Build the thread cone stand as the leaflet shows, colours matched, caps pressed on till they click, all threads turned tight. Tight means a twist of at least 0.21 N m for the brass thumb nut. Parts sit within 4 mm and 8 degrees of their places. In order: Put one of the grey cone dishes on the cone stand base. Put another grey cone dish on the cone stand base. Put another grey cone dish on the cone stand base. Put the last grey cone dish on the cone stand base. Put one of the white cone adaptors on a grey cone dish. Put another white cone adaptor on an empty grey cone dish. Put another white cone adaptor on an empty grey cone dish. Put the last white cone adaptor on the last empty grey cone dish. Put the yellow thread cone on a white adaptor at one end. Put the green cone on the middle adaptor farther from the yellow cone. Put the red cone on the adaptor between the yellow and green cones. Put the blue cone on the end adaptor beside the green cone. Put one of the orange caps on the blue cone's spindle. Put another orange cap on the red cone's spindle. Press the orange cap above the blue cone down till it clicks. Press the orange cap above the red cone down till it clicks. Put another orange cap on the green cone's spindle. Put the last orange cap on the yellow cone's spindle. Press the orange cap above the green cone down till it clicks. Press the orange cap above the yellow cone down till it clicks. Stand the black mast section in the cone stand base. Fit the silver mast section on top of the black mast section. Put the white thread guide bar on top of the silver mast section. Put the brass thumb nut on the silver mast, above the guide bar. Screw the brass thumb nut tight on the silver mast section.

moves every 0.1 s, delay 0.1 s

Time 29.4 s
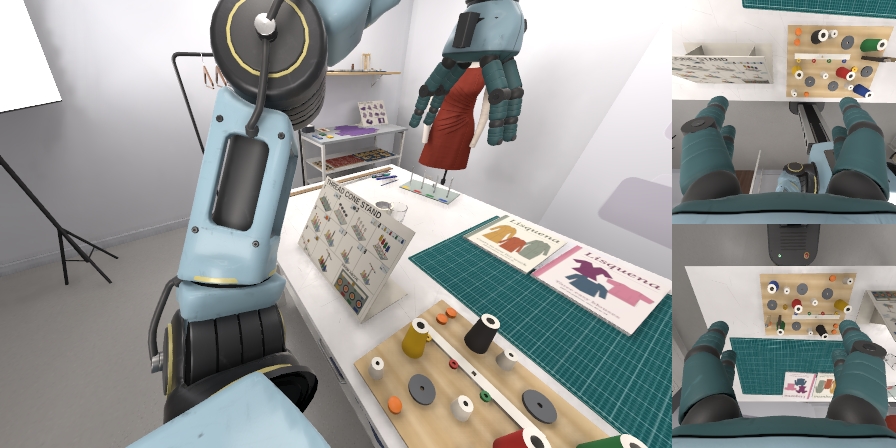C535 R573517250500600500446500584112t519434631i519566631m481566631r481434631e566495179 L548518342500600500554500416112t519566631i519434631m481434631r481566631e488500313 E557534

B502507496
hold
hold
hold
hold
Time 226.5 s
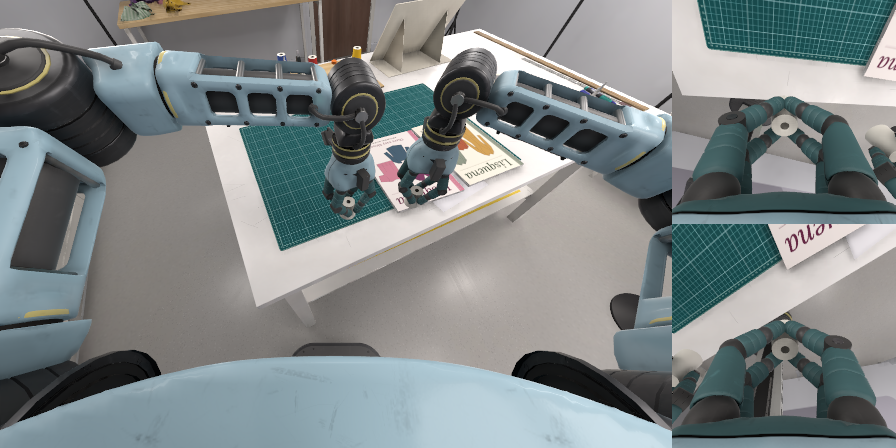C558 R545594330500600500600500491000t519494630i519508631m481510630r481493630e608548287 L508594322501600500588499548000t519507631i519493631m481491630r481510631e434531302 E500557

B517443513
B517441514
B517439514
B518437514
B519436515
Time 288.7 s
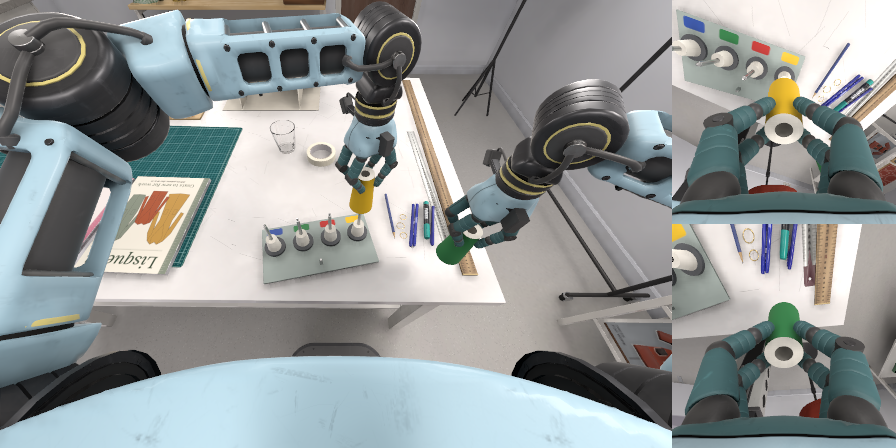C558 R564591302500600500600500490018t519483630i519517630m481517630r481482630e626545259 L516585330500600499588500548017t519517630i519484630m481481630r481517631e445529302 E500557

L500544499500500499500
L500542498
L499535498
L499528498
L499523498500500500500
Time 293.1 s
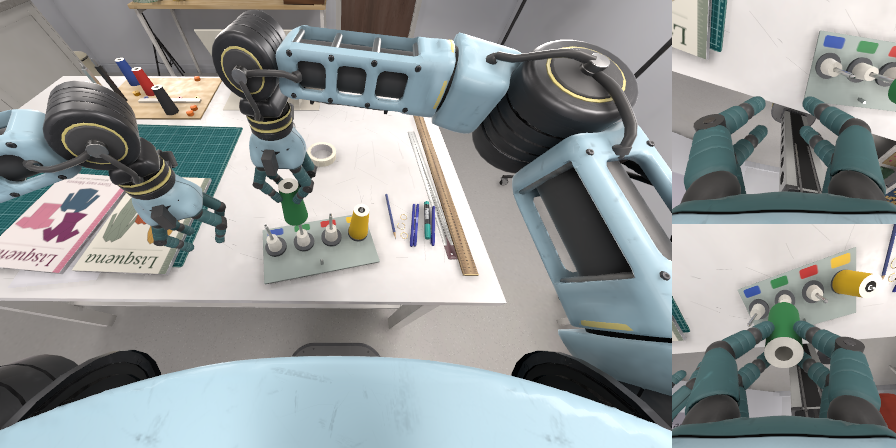C558 R480583322500600500600500491018t519483630i519517630m481517630r481482630e554533303 L440592302500600500595500531038t519527631i519473631m481473631r481527631e379542258 E500557

hold
hold
hold
R502499499 L503499499
R503499499
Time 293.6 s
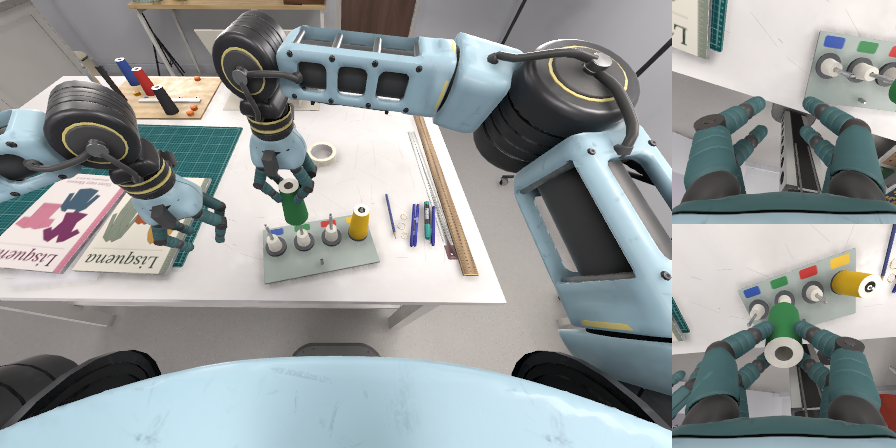C558 R480583322500600500600500490018t519483630i519517630m481517630r481482630e554533303 L440592303500600499595500531038t519527631i519473631m481473631r481527631e379542258 E500557

hold
hold
hold
hold
R501511499
R501524499
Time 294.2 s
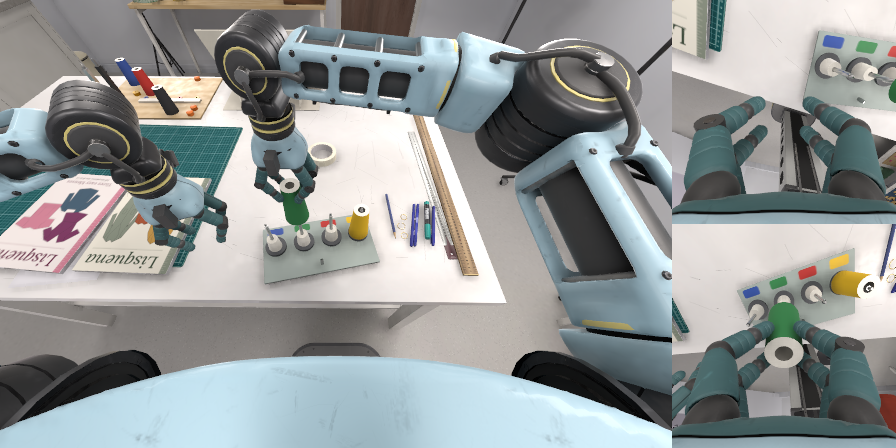C558 R480583322500600500600500490018t519483630i519517630m481517630r481482630e555533303 L441592303500600499595500531038t519527631i519473631m481473631r481527631e379542258 E500557

R502538499
R502544499499501500500
R502542499
R501535499
R501527499 L501499499
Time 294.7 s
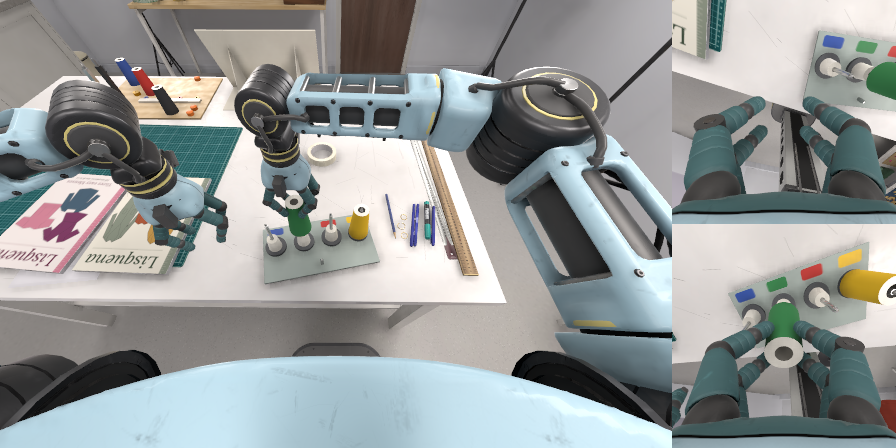C558 R481598322501600499599499490018t519483630i519517630m481517630r481482630e555540304 L441592303500600499595500531038t519527631i519473631m481473631r481527631e379542258 E500557

R501522498
R501521498
R501522499
R501521499
R501518499t500506498i500490497m500489496r500512496
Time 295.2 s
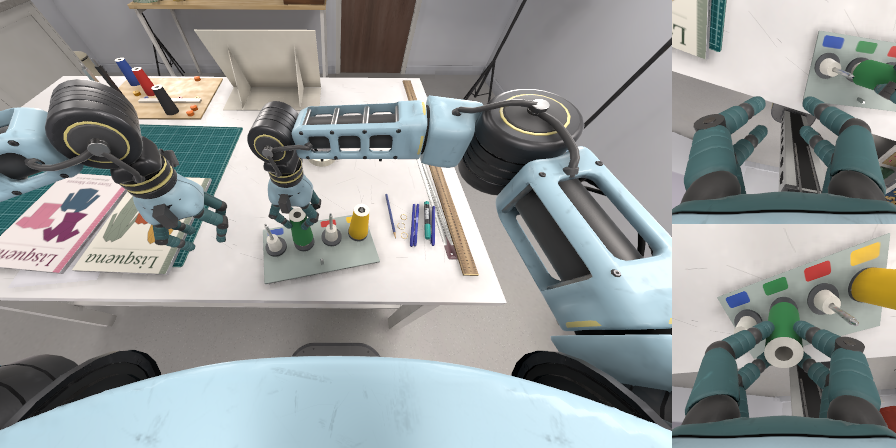C558 R481609322501600499599499490018t519483630i519517630m481517630r481482630e554545305 L441591303500600500595500531038t519527631i519473631m481473631r481527631e379542258 E500557

R501511499t500502499i500497499m500496499r500504499
Rt500499500i500501500m500501500r500499500
Rt500497500i500503500m500503500r500497500
Rt500495500i500504500m500504500r500496500
Rt500496500
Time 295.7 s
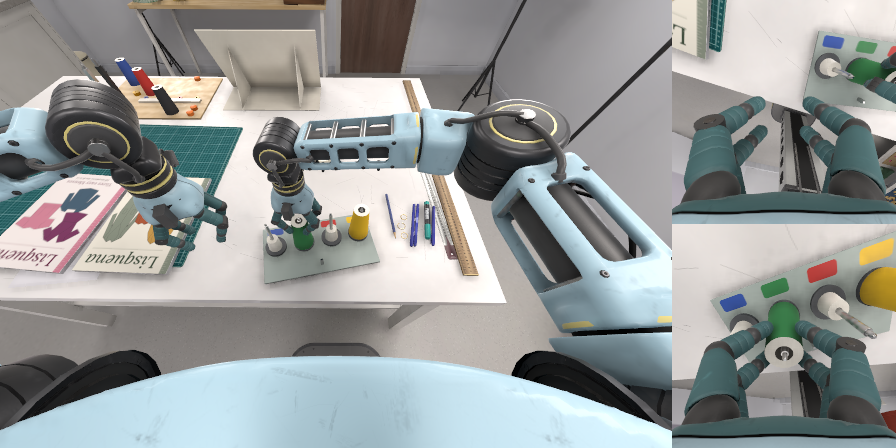C558 R480614322500600499599499490022t519481630i519520631m481519631r481480631e554547305 L441591303500600500595500531038t519527631i519473631m481473631r481527631e379542258 E500557

Ri500503500m500503500
Rt500498500m500503500r500498500
Ri500502500r500498500
Rt500498500
Rt500499501
Ri500501500r500499500
Rm500501500
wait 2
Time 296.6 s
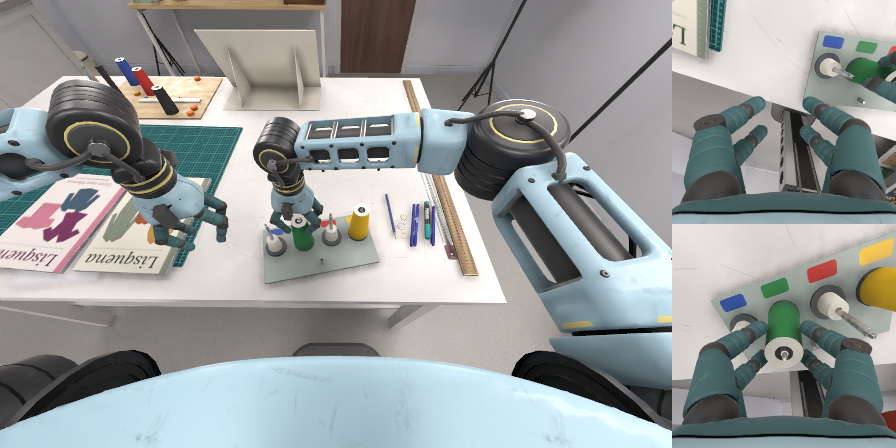C558 R481614322500600499599500490033t519475631i519525631m481525631r481475631e554547305 L441591303500600499595500531038t519527631i519473631m481473631r481527631e379542258 E500557

R501489499 L497500512
R502476498 L493501527
R502458497 L488502546
R505447493t500498500i500502500m500502500r500498500 L484502560501500500500
R513447479500501500500 L482502569e516490531
R523457463500502500500t500498500 L480502572
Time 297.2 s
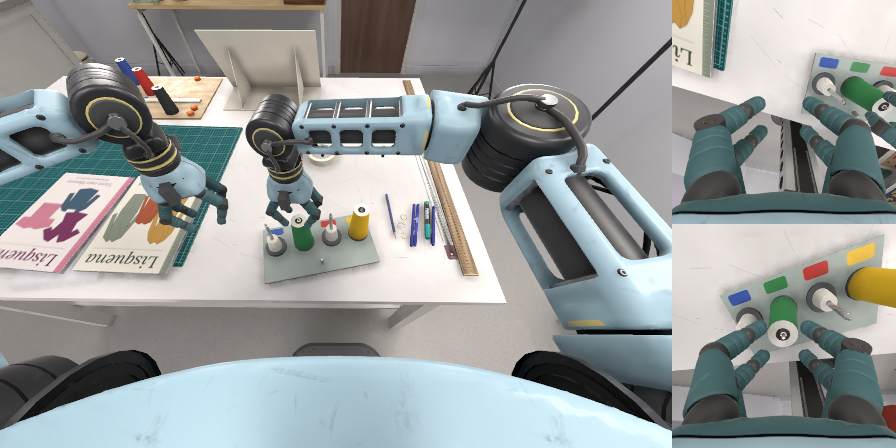C558 R481602322500600500599500490034t519475631i519525631m481525631r481475631e556542305 L437592316501600499595500531038t519527631i519473631m481473631r481527631e381541264 E500557

R530478449500503501500 L480502573
R532498446500504500500 L480502573502500501500
R525516459500503500500 L481503573
R514525476 L481505569
R506521490 L486512552
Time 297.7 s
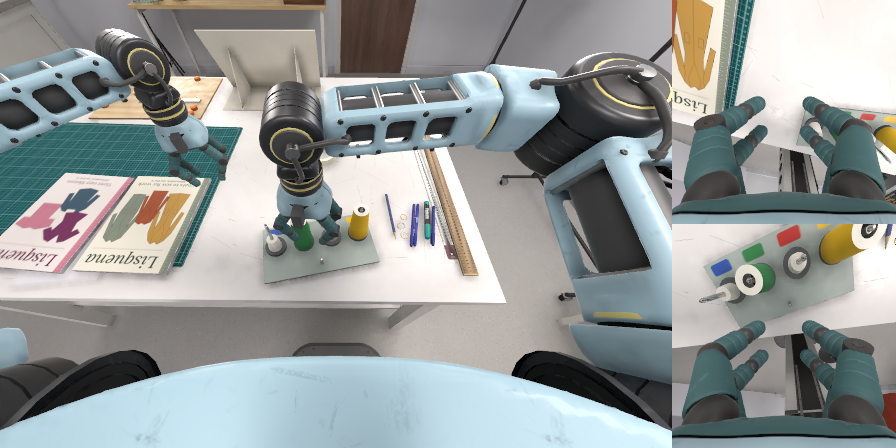C558 R491594305499600501599501486037t519473631i519527631m481527631r481473631e568536304 L428593347501600499595500532038t519527631i519473631m481473631r481527631e391538280 E500557

R502512496 L491518533
L496516515
hold
hold
hold
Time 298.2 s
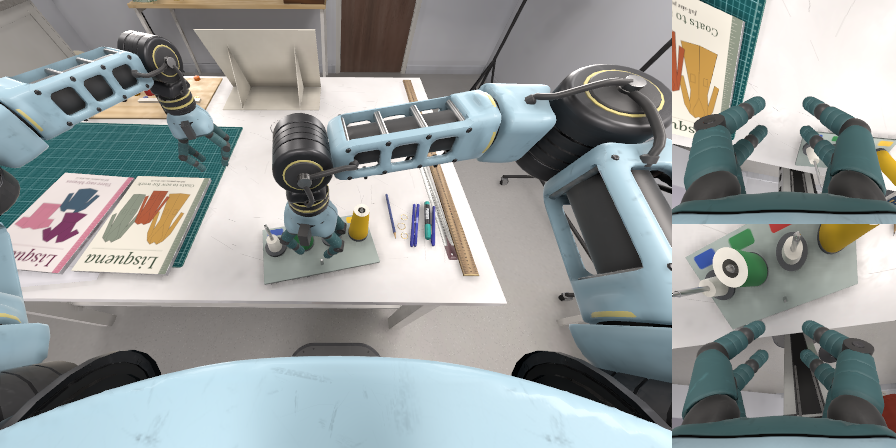C558 R492599302500600501599501485037t519473631i519527631m481527631r481473631e569538303 L424599361500600499595500531038t519527631i519473631m481473631r481527631e399541288 E500557

hold
hold
hold
hold
B499503500
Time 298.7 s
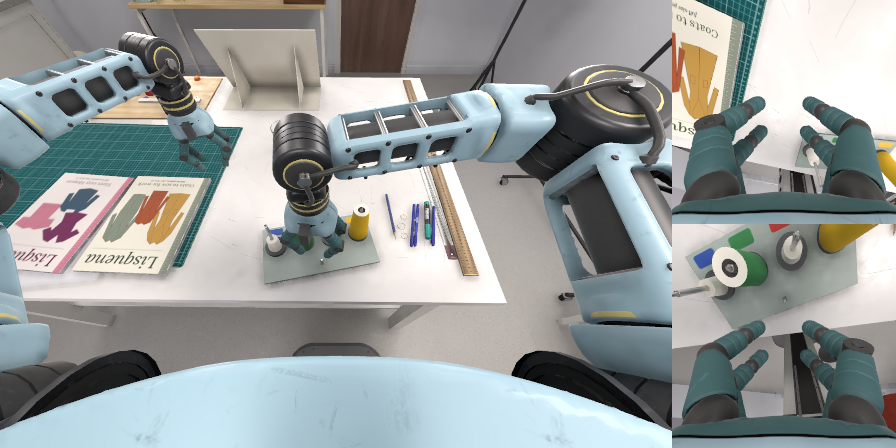C558 R492599302500600500599501485037t519473631i519527631m481527631r481473631e569538304 L424599361500600500595500531038t519527631i519473631m481473631r481527631e399541288 E500557

B499506499
B498509498
B497511498
B496514498
B496517497
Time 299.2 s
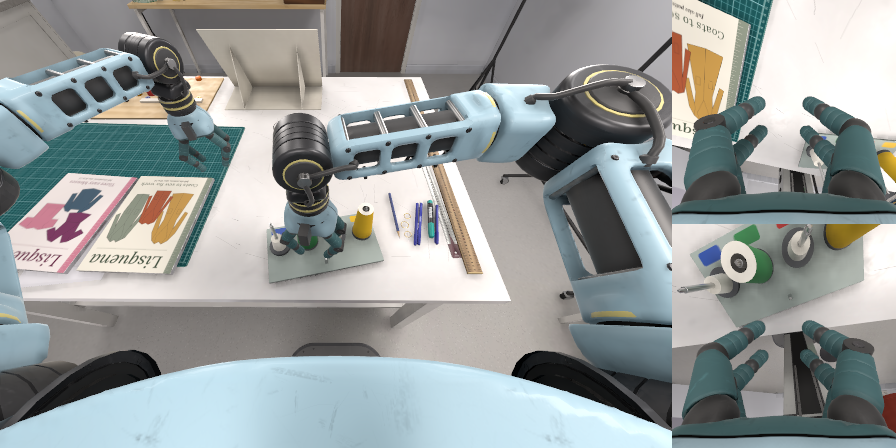C558 R492599302499600500599501485037t519473631i519527631m481527631r481473631e569538304 L424599361500600500595500531038t519527631i519473631m481473631r481527631e400541288 E500557

B496519496
B495522496
B494525495
B493528495
B493531494
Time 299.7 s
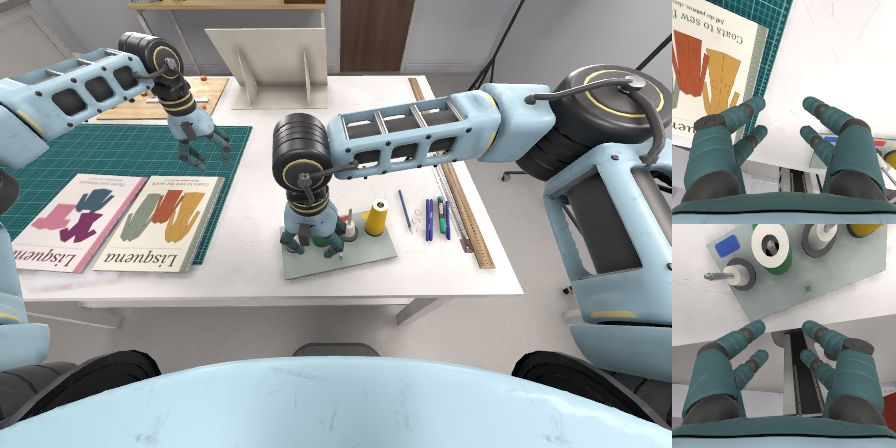C558 R492599302499600500599501485037t519473631i519527631m481527631r481473631e570538304 L424599361500600500595500531038t519527631i519473631m481473631r481527631e400541288 E500557

B492533494
B491535493
B491538493
B491541493
B490543492
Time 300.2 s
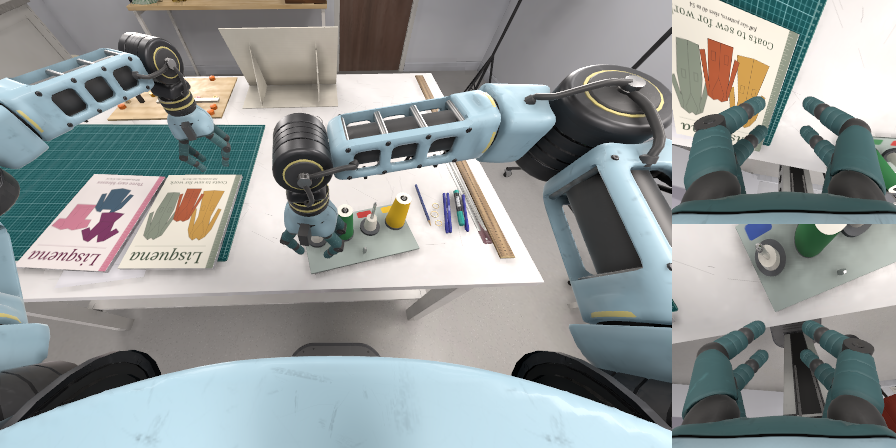C558 R492599302499600500599501485037t519473631i519527631m481527631r481473631e570538304 L424599361500600500595500531038t519527631i519473631m481473631r481527631e401541289 E500557

B489545492
B489547491
B488549491
B488551490
B487553490
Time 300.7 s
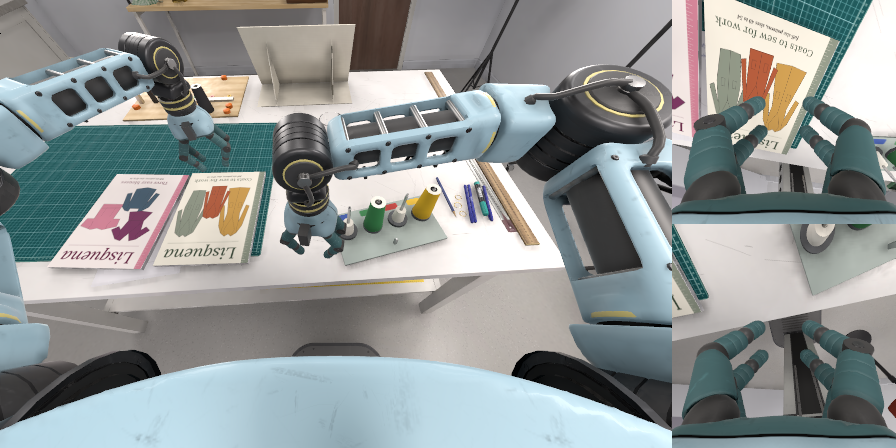C558 R492599302499600500599501485037t519473631i519527631m481527631r481473631e571538305 L424599361500600500595500531038t519527631i519473631m481473631r481527631e401541289 E500557

B487555490
B487557490
B487559489
B486560489
B485561489
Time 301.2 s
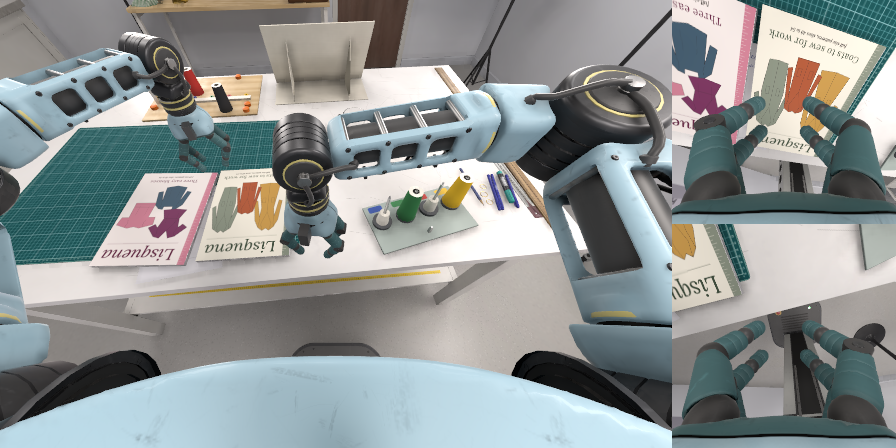C558 R492599302499600500599501485037t519473631i519527631m481527631r481473631e571538305 L424599361500600500595500531038t519527631i519473631m481473631r481527631e402541289 E500557

B485562489
B485564488
B485566488
B485567487
B484567487
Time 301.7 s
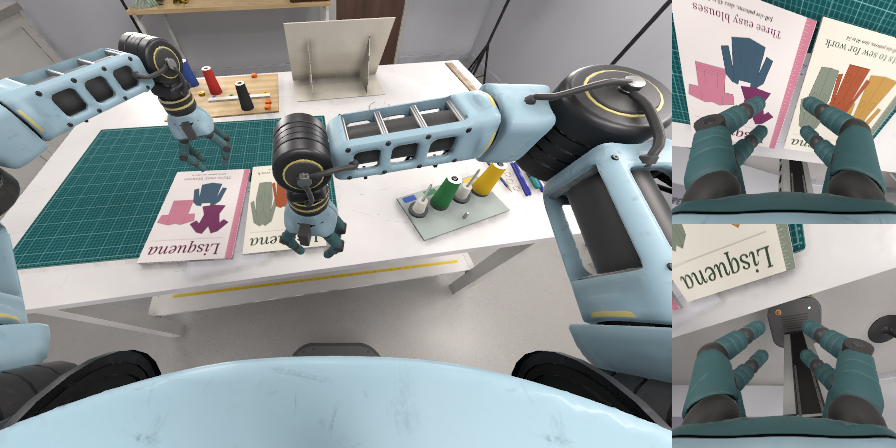C558 R492599302499600500599501485037t519473631i519527631m481527631r481473631e572538305 L424599361500600500595500531038t519527631i519473631m481473631r481527631e402541289 E500557

B484567488
B484568488
B484569487
B484570487
B484570487
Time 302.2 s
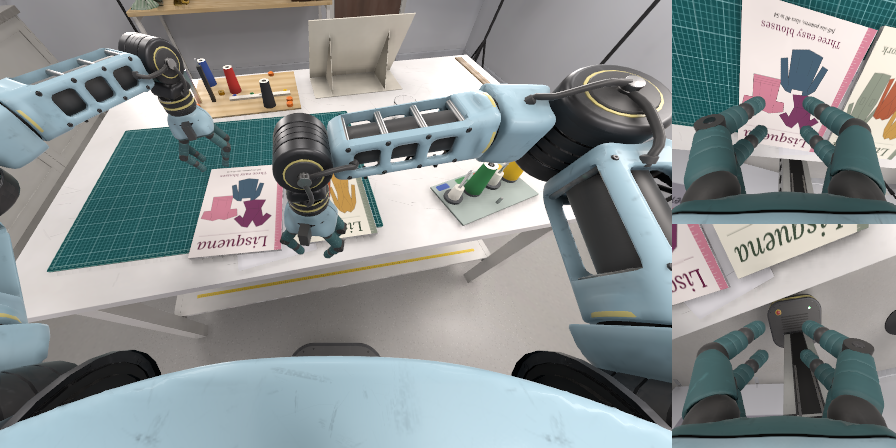C558 R492599302499600500599501485037t519473631i519527631m481527631r481473631e572538305 L424599361500600500595500531038t519527631i519473631m481473631r481527631e402541289 E500557

B484570487
B483570487
B483570487
B484570487
B484570487
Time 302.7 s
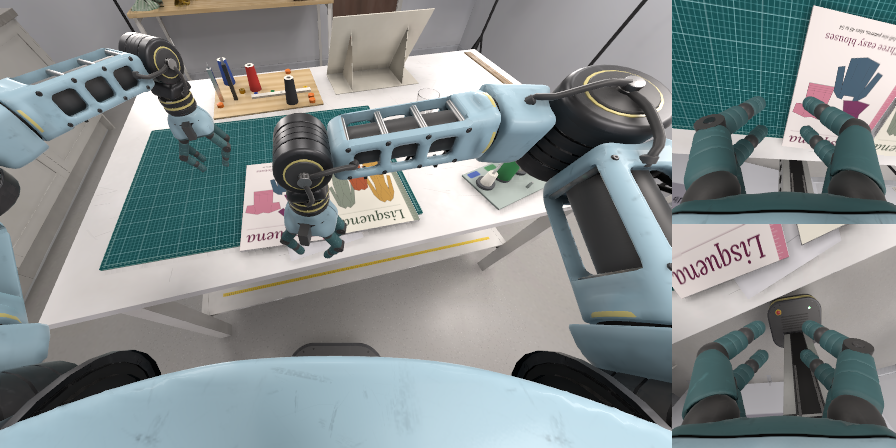C558 R492599302500600501599501485037t519473631i519527631m481527631r481473631e569538304 L424599362500600500595500531038t519527631i519473631m481473631r481527631e399541289 E500557

B484570487
B484569487
B484568488
B484567488
B485567488
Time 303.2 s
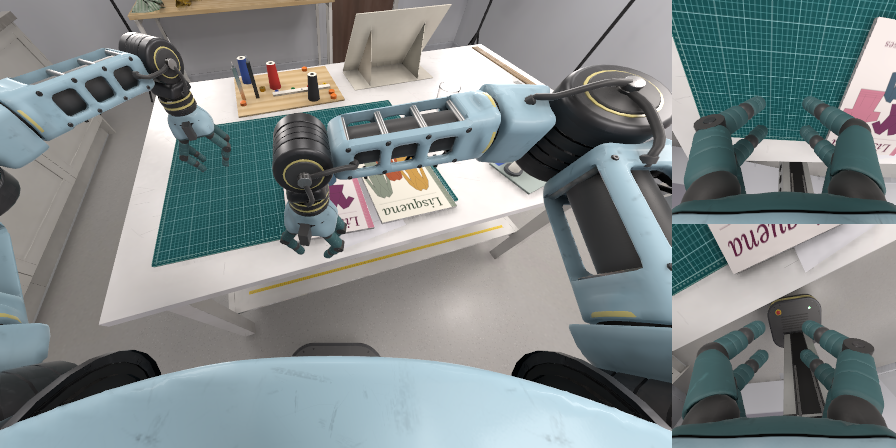C558 R492599302500600500599500485037t519473631i519527631m481527631r481473631e572538305 L424599361500600500595500531038t519527631i519473631m481473631r481527631e403541289 E500557

B485566488
B485565488
B485563488
B485562488
B486561489
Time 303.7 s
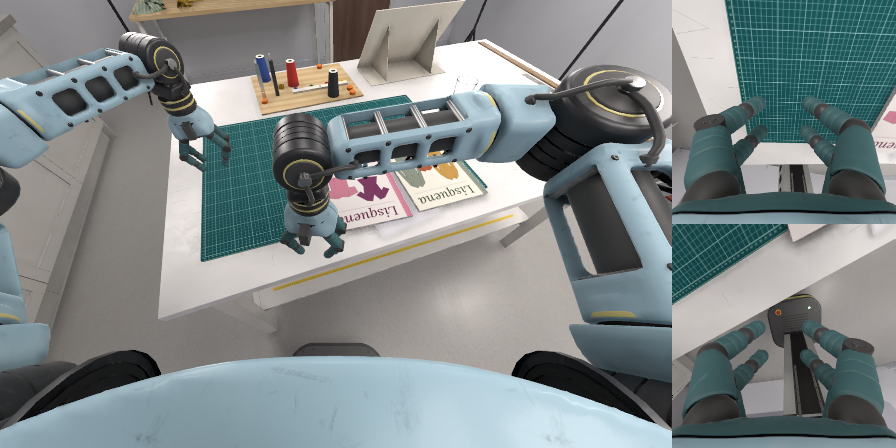C558 R492599302500600500599500485037t519473631i519527631m481527631r481473631e572538305 L424599361500600500595500531038t519527631i519473631m481473631r481527631e403541289 E500557

B486559489
B487557489
B487556489
B487554490
B487552491
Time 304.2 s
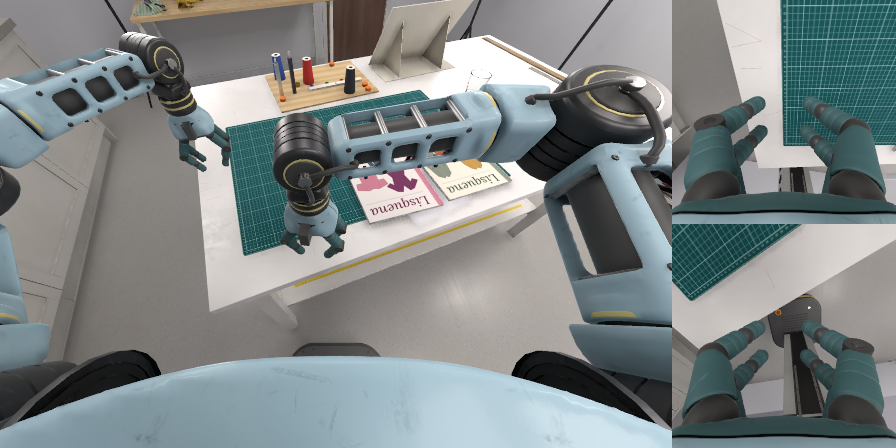C558 R492599302500600500599501485037t519473631i519527631m481527631r481473631e572538305 L424599361500600500595500531038t519527631i519473631m481473631r481527631e402541289 E500557

B488550491
B489548491
B489546491
B490544492
B490542493
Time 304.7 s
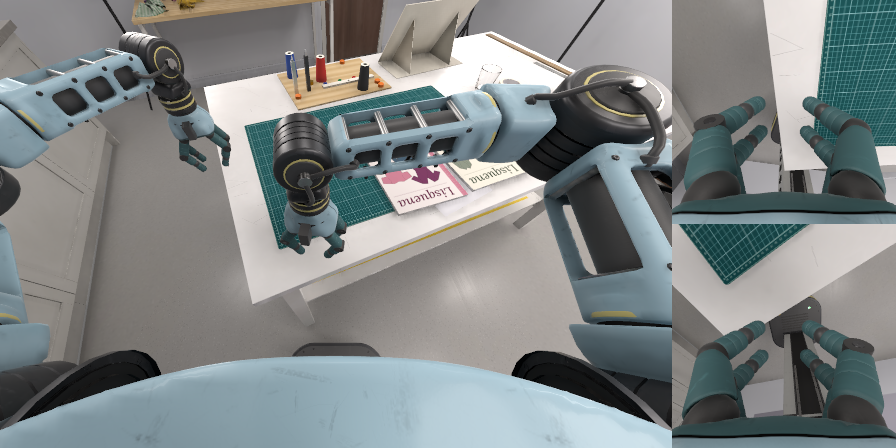C558 R492599302500600500599500485037t519473631i519527631m481527631r481473631e571538305 L424599361500600500595500531038t519527631i519473631m481473631r481527631e402541289 E500557

B491539493
B491536493
B492534493
B492532494
B493529495
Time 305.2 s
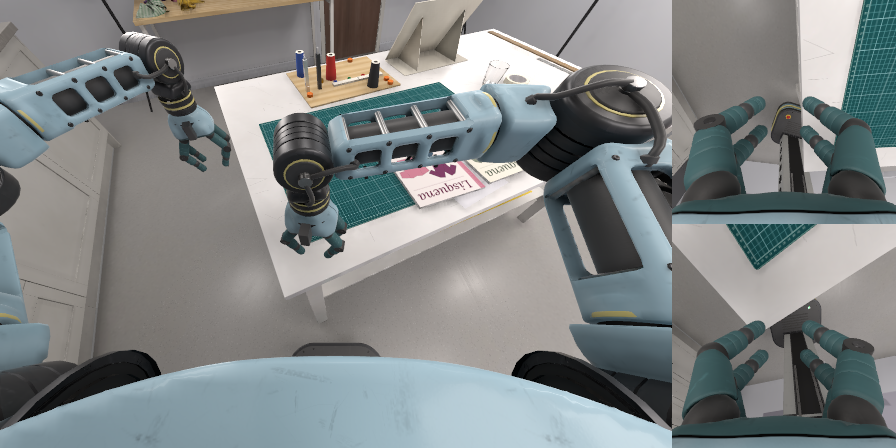C558 R492599302500600500599501485037t519473631i519527631m481527631r481473631e571538304 L424599361500600500595500531038t519527631i519473631m481473631r481527631e401541289 E500557

B494526495
B495524496
B495521496
B495518497
B496515497
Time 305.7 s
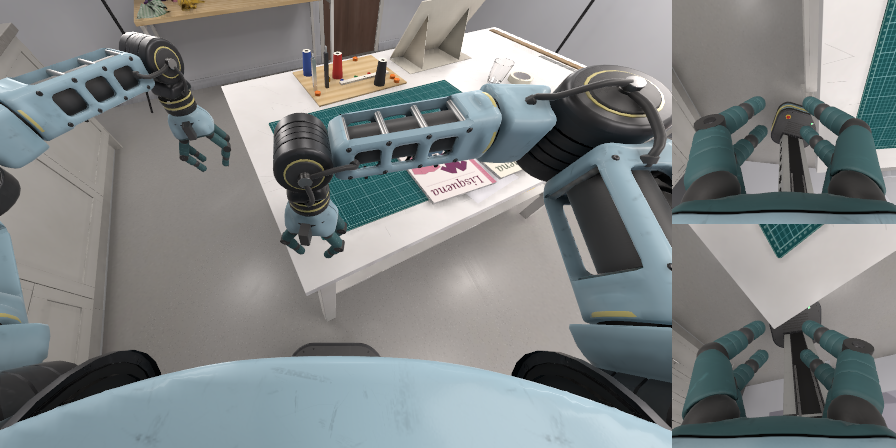C558 R493599302500600500599500485037t519473631i519527631m481527631r481473631e570538304 L424599361500600500595500531038t519527631i519473631m481473631r481527631e401541288 E500557

B497512498
B498509498
B498507499
hold
B500503498
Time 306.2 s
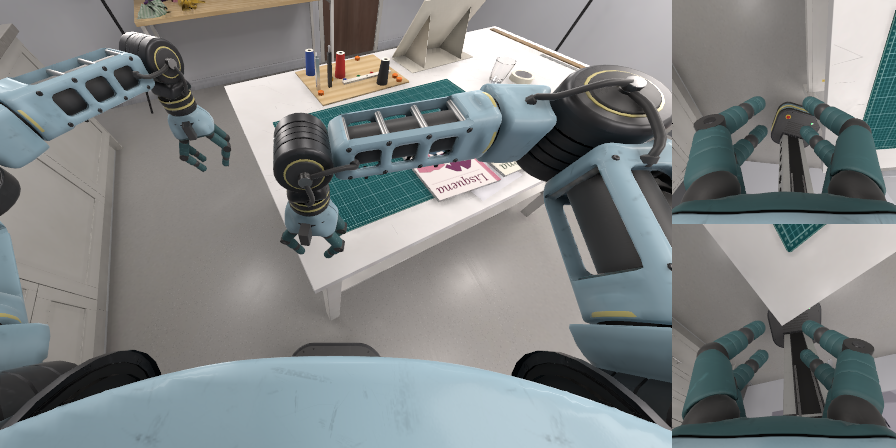C558 R492599302500600500599501485037t519473631i519527631m481527631r481473631e569538304 L424599361500600500595500531038t519527631i519473631m481473631r481527631e400541288 E500557

B501506493
B501514485
B501523475
B501531466
B502538458
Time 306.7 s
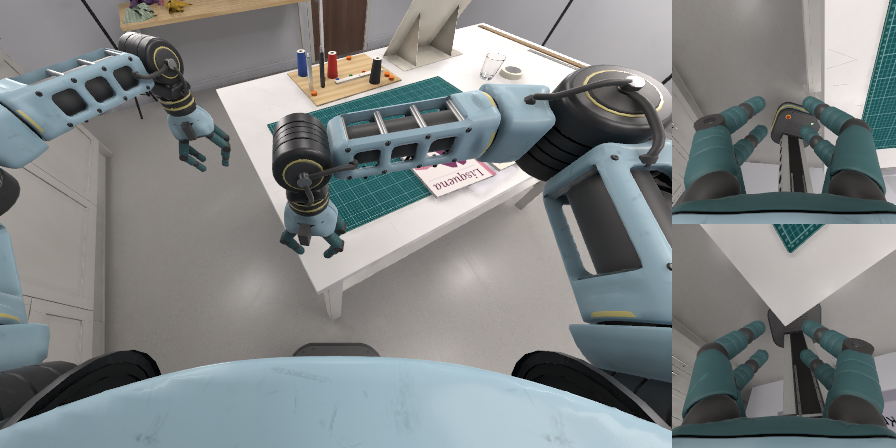C558 R492599302499600500599501485037t519473631i519527631m481527631r481473631e568538304 L424599361500600500595500531038t519527631i519473631m481473631r481527631e398541288 E500557

B503544451
B504550445
B504555440
B504559436
B505561433
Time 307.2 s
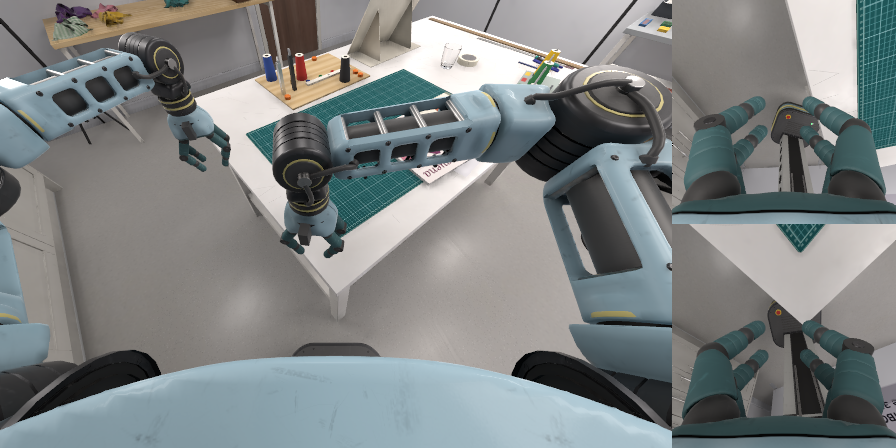C558 R492599302499600500599501485037t519473631i519527631m481527631r481473631e569538305 L424599362500600500595500531038t519527631i519473631m481473631r481527631e400541286 E500557

B506562431
B506563431
B505562432
B505560434
B505556437
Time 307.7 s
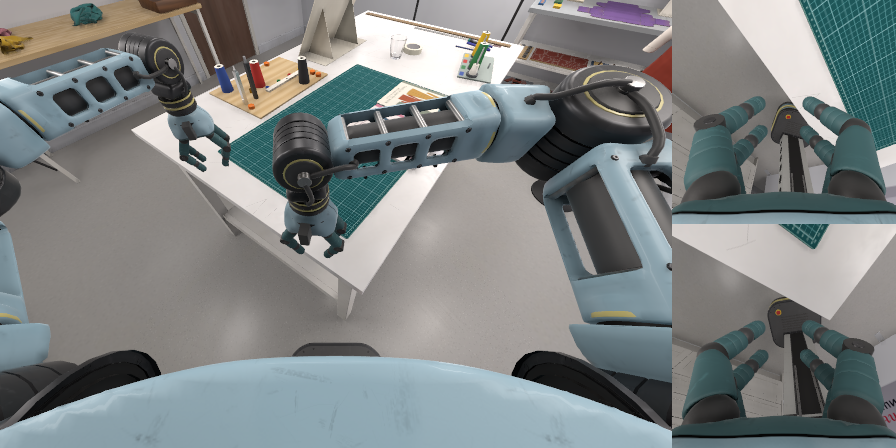C558 R492600302500600500599500485037t519473631i519527631m481527631r481473631e570538305 L424599362500600500595500531038t519527631i519473631m481473631r481527631e401541286 E500557

B504552442
B503547449
B503541456
B502534463
B501526471
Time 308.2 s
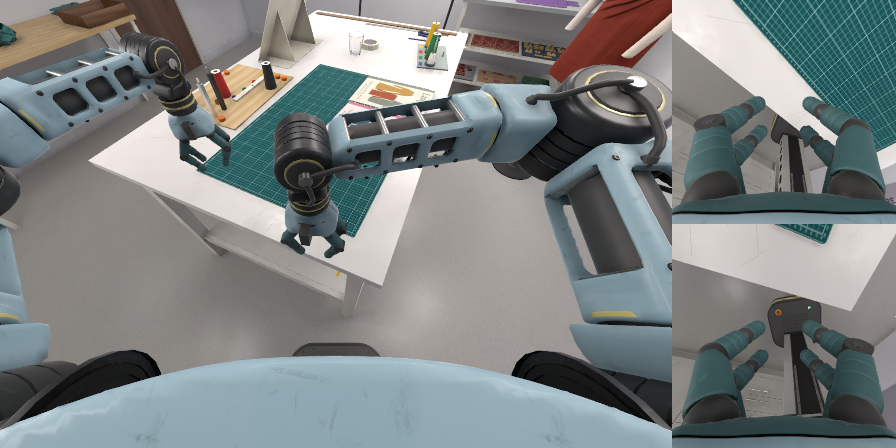C558 R493599302500600500599500485037t519473631i519527631m481527631r481473631e570538305 L424599362500600500595500531038t519527631i519473631m481473631r481527631e401541287 E500557

B501518480
B501509489
B500503496
B499502499
B499505498
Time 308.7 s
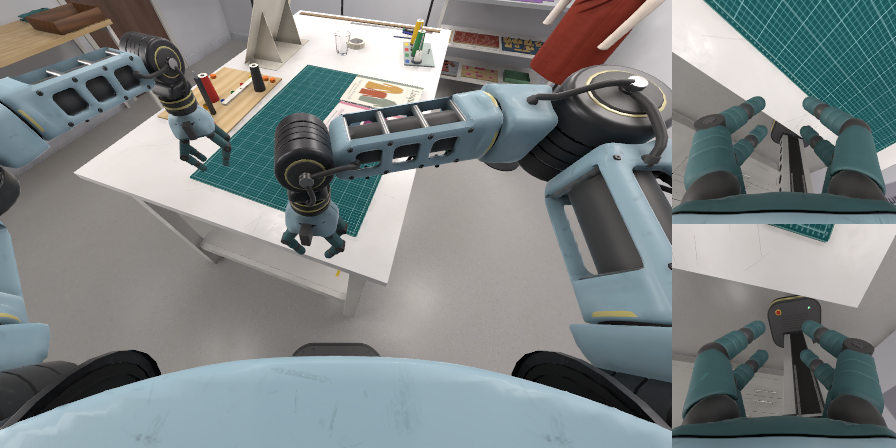C558 R493599302499600500599501485037t519473631i519527631m481527631r481473631e570538303 L424599361500600500595500531038t519527631i519473631m481473631r481527631e400541288 E500557

B500508497
B500511496
B499514494
B499517493
B499520492
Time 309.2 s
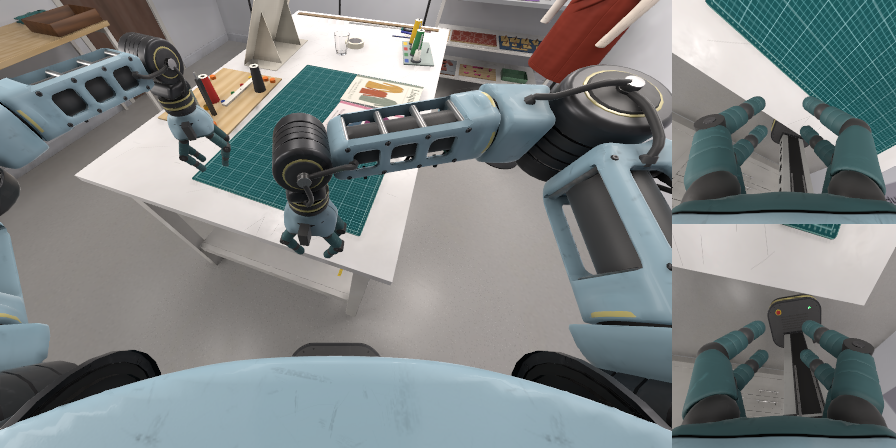C558 R492599302500600500599500485037t519473631i519527631m481527631r481473631e569538304 L424599361500600500595500531038t519527631i519473631m481473631r481527631e400541288 E500557

B499522491
B499524489
B499527489
B498530488
B498532487
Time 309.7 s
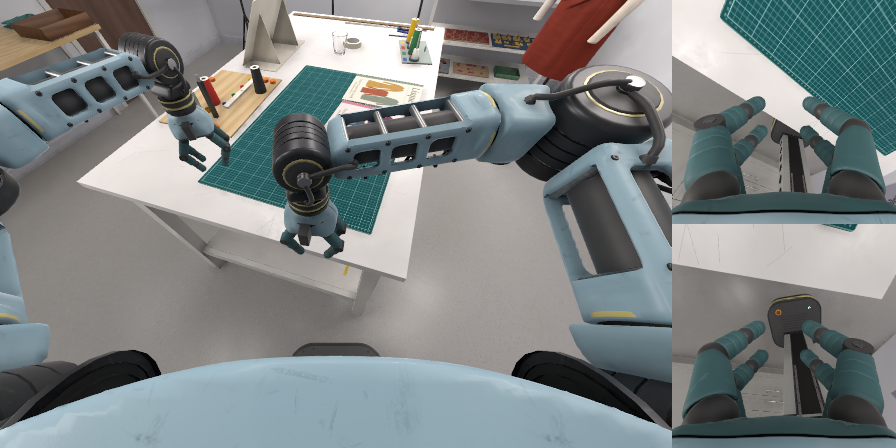C558 R492599302499600500599501485037t519473631i519527631m481527631r481473631e570538304 L424599361500600500595500531038t519527631i519473631m481473631r481527631e400541288 E500557

B498535485
B498537484
B498539483
B499542483
B499544482
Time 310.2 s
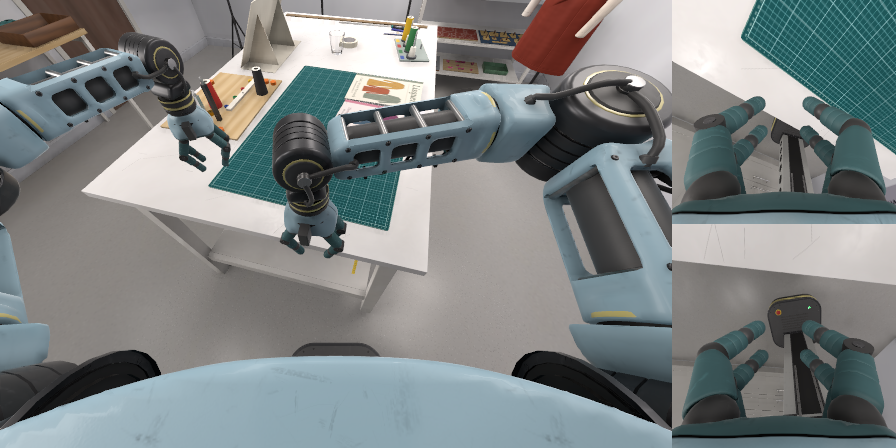C558 R492599302499600500599501485037t519473631i519527631m481527631r481473631e570538304 L424599361500600500595500531038t519527631i519473631m481473631r481527631e401541288 E500557

B498546481
B498548480
B498551479
B498552478
B498554478
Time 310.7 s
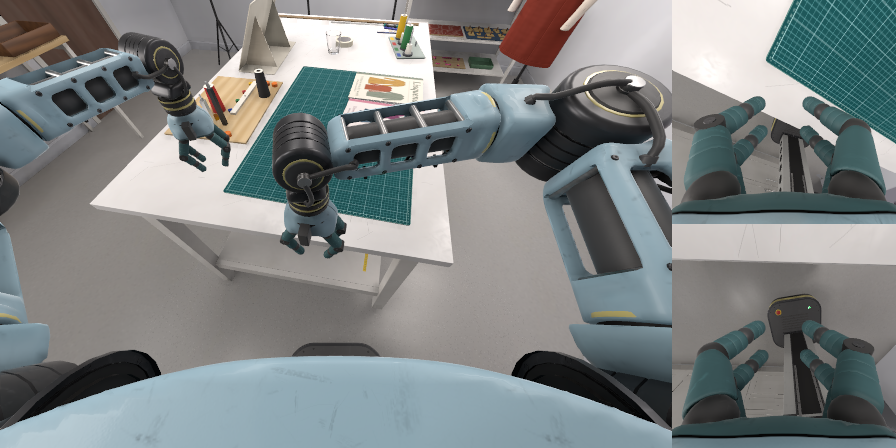C558 R492599302499600501599501485037t519473631i519527631m481527631r481473631e571538305 L424599361500600500595500531038t519527631i519473631m481473631r481527631e401541288 E500557

B498556477
B498557476
B497559475
B497560475
B498562474
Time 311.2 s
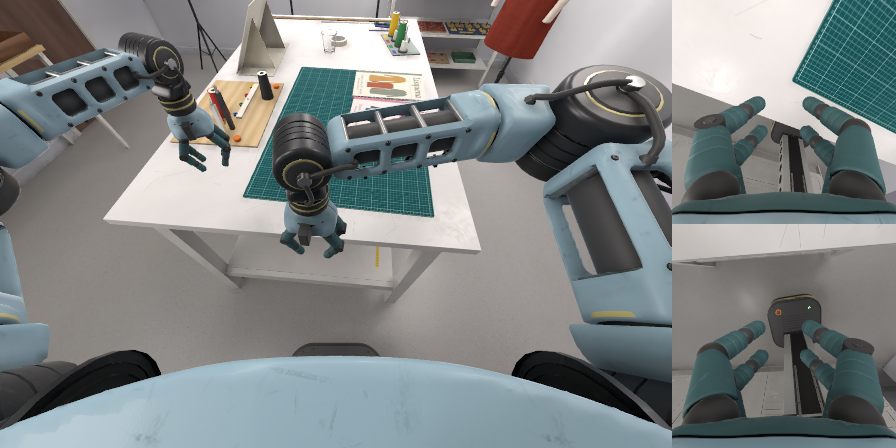C558 R492599302499600500599501485037t519473631i519527631m481527631r481473631e571538305 L424599361500600500595500531038t519527631i519473631m481473631r481527631e402541288 E500557

B498563474
B498564473
B498565473
B498566473
B497567472
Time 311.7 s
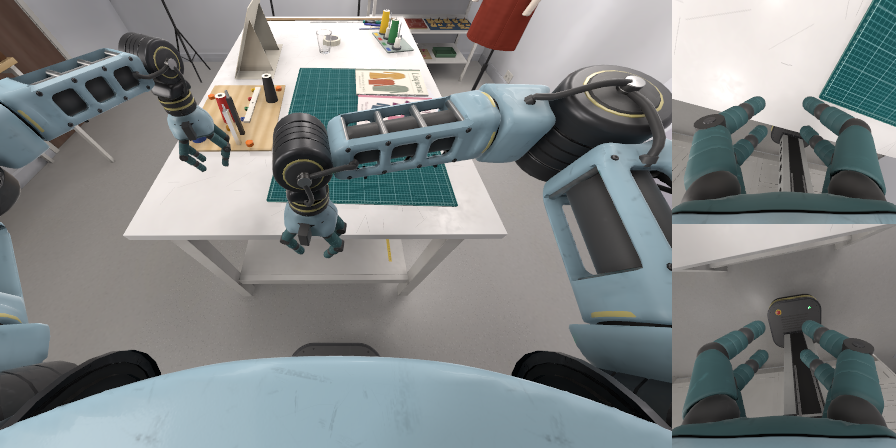C558 R492599302500600500599501485037t519473631i519527631m481527631r481473631e571538305 L424599362500600500595500531038t519527631i519473631m481473631r481527631e402541288 E500557

B497568472
B498568471
B498569471
B498569471
B498569471
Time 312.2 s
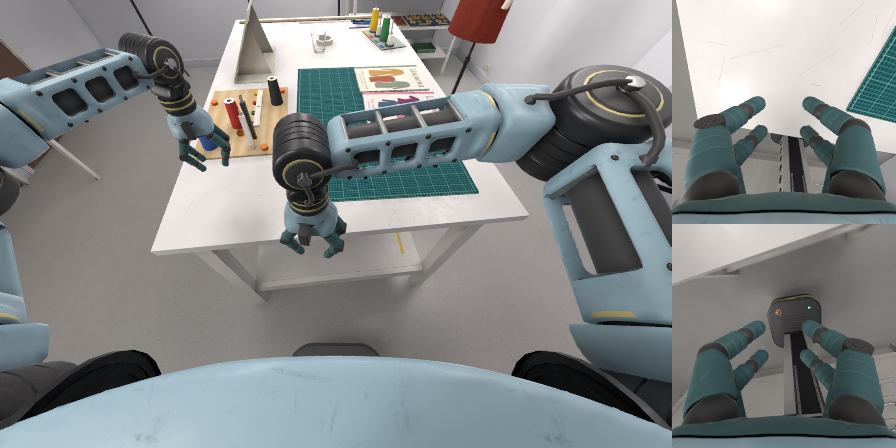C558 R492599302500600500599501485037t519473631i519527631m481527631r481473631e569538304 L424599362500600500595500531038t519527631i519473631m481473631r481527631e399541288 E500557

B498569471
B497570471
B497570471
B498569471
B498569472
